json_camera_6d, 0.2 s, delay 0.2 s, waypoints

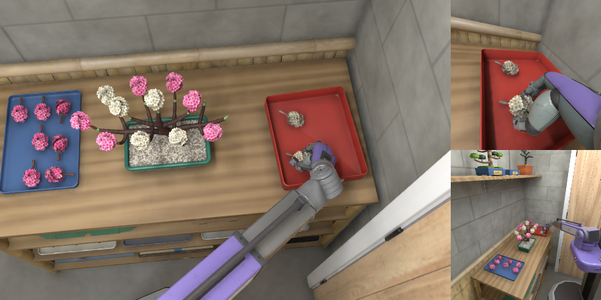R 235 23 1380, -32 18 93, 53 -78 33, 40, tips 16 15 122, 24 69 123, 7 70 123, -8 29 64, -17 31 57. Base. Camera 2053, 0 -39 -92
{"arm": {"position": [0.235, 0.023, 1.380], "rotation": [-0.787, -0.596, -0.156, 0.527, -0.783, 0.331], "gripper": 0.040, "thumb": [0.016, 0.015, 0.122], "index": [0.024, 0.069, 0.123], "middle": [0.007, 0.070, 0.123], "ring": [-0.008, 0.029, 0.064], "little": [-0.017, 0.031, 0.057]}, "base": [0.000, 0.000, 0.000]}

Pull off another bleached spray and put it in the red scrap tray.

{"arm": {"position": [0.235, 0.023, 1.380], "rotation": [-0.792, -0.592, -0.150, 0.524, -0.784, 0.333], "gripper": 0.046, "thumb": [0.016, 0.010, 0.123], "index": [0.024, 0.074, 0.123], "middle": [0.007, 0.074, 0.124], "ring": [-0.008, 0.028, 0.063], "little": [-0.016, 0.031, 0.058]}, "base": [0.000, 0.000, 0.000]}
